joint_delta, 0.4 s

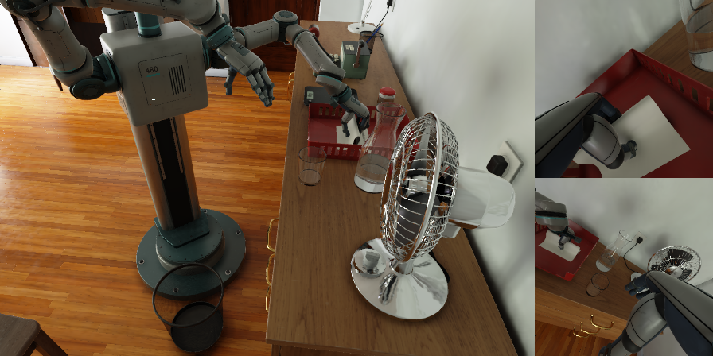R joints 154 16 65 106 108 57 -150, 416 120 1032, 0 0 -100, 81 59 0, 93, tips 15 -10 122, 21 103 119, 4 105 123, -13 105 119, -28 101 98. L joints 72 105 99 118 30 82 -126, 433 517 788, 0 -1 -100, -59 -80 0, 19, tips 16 -28 121, 21 -61 123, 4 -63 122, -13 -63 120, -28 -63 108. Torso joints 666. Camera 1097 -268 1429, -63 41 -65, 54 84 1

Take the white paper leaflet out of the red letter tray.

R500500500501500499501500 L507503512502505517482481t501489498i499510497m501507499r500509500l500508499
